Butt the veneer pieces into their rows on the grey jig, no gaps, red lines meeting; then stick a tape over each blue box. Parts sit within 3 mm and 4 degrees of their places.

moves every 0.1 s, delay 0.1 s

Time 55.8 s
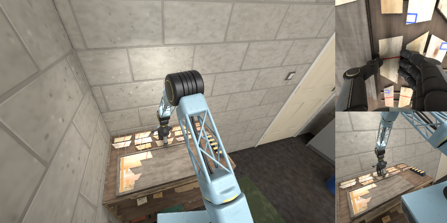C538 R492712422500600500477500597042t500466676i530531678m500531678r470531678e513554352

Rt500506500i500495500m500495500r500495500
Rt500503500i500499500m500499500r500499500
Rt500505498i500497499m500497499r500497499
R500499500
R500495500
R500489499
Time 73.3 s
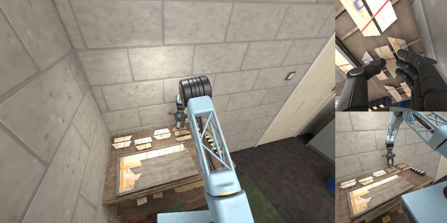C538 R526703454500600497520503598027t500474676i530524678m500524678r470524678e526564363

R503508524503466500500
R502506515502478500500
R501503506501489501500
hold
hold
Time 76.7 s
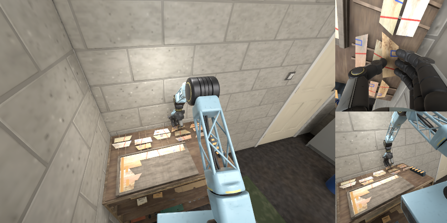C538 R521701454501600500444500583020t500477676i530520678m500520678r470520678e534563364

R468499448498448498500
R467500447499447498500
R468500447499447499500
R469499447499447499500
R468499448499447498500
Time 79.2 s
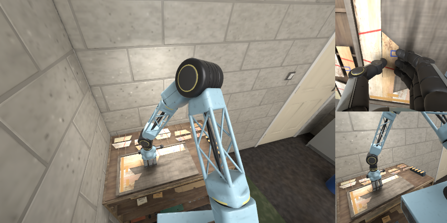C538 R467709375497600509526509404020t500477676i530520678m500520678r470520678e524542344

hold
R500500500
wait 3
Rt500504499i500498499r500498499
Rt500501499i500500499m500500499r500500499
Rt500499500i500502500m500502500r500502500
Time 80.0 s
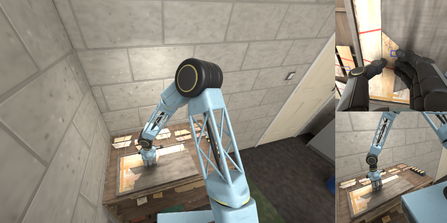C538 R467709375497600509526510404020t500477676i530520678m500520678r470520678e524542344

Rt500498500i500503500r500503500
hold
Rm500501500
R499499501
R498499503
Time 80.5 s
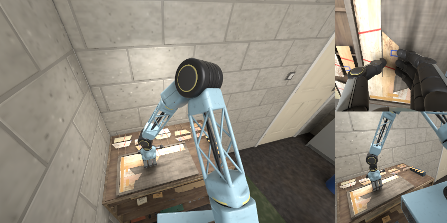C538 R467709375497600509526510404023t500475676i530523678m500522678r470523678e524542344

R498500504
R499500503
R499500502
hold
R500500499
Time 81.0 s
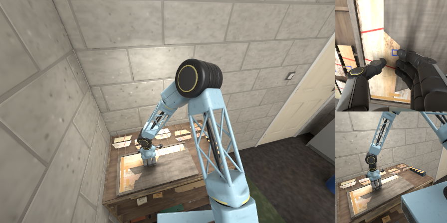C538 R466709377497600509526509404024t500475676i530523678m500522678r470523678e524543345

R501500496
R502495494
R502487493
R502485494
hold
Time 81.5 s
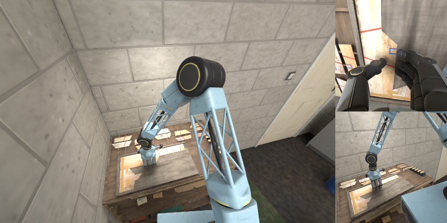C538 R466706374497600509525510404024t500475676i530523678m500522678r470523678e525540343

R500498499
hold
hold
hold
R507497508500506500500t500498500i500501500m500502500r500501500
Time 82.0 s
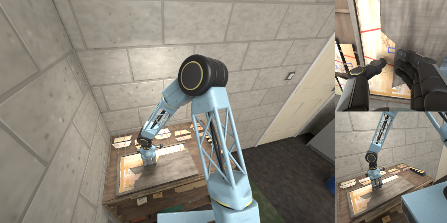C538 R467705373497600509526510404024t500475676i530523678m500522678r470523678e526539341

R516493516499514500500
R530491529499525500500t500499500
R542493540499536499500
R548496548499542500500
R551498550498544500500
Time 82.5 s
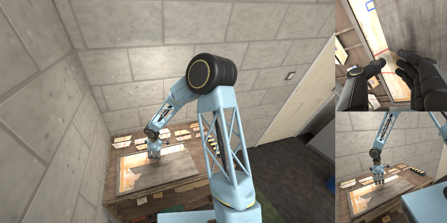C538 R481701387501600508484508402027t500474676i530524678m500524678r470524678e532538341

R553500551499545500500
R553500551499545500500
R552500551499545501500
R553500551500545501500
R553500551500545500500
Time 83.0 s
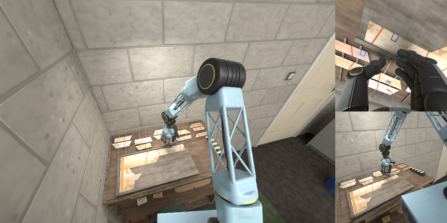C538 R508701414504600502416505446027t500474676i530524678m500524678r470524678e542543348

R551499550500544500500
R552500551500544501500
R553501551501545501500
R552500551501545501500
R551500551501544501500
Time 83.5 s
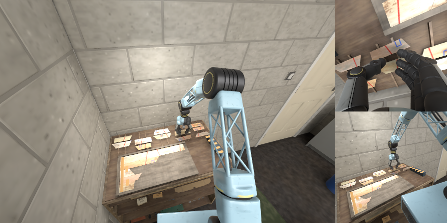C538 R536701441503600499403503525027t500474676i530524678m500524678r470524678e549552357

R552503551501544501500
R552506550502544500500
R551508548502543500500
R547509545502540500500
R536509534502531500500
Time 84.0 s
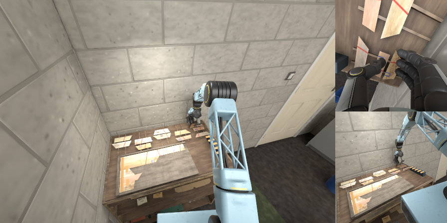C538 R563703467500600498451501587027t500474676i530524678m500524678r470524678e556570369

R522507522502520500500
R509502510501509499500
hold
hold
hold
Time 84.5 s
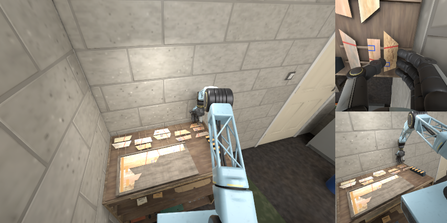C538 R571706475500600499475501597027t500474676i530524678m500524678r470524678e558581375

R500500500
hold
R500504500
R500511500501500501500
R500515500
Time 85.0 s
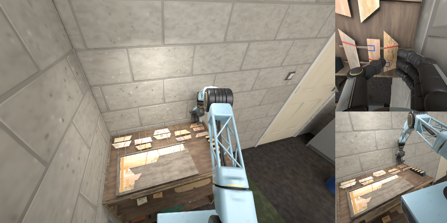C538 R571707475500600500474500597027t500474676i530524678m500524678r470524678e558581375

R500512500
R500507500
R500504500
R500503499
hold
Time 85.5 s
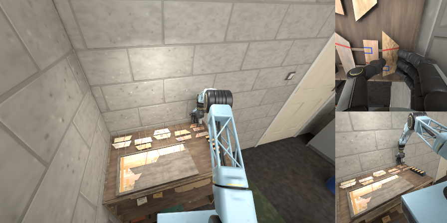C538 R571712475499600501474499597027t500474676i530524678m500524678r470524678e558584376

hold
R500500500
hold
Rt500503500i500496500m500497500r500497500
Rt500505500i500495500m500496500r500495500
Ri500495500m500496500
Rt500505500i500495500m500496500r500495500
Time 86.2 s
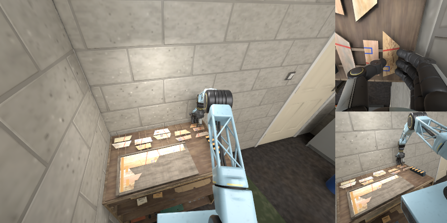C538 R571712475499600501474499597023t500476676i530522678m500522678r470522678e558584376

Rt500501500i500499500m500501500r500499500
Rt500503499i500498499m500499500r500498499
Rt500505498i500497498m500499499
hold
R500498500
R500493500r500497499
R499485499
R497477496e493483493
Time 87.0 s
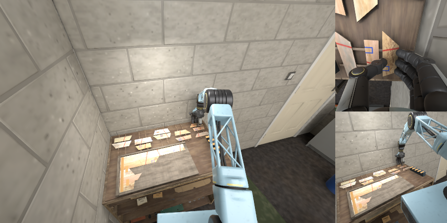C538 R571710475499600501474499597020t500477676i530521678m500521678r470521678e558583375

R489475487e489473488
R478479474501500500500
R468487460
R461494451501500500500
R457498446501500500500
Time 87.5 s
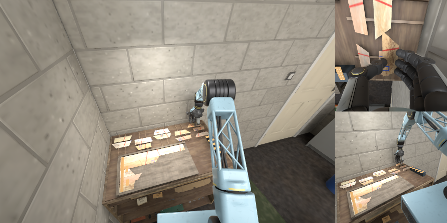C538 R561700462499600502474498597020t500477676i530521678m500521678r470521678e552568368

R456499445501500500500
R456499445501500501500
R456500445
R456500446500500500500
R456500446501500500500
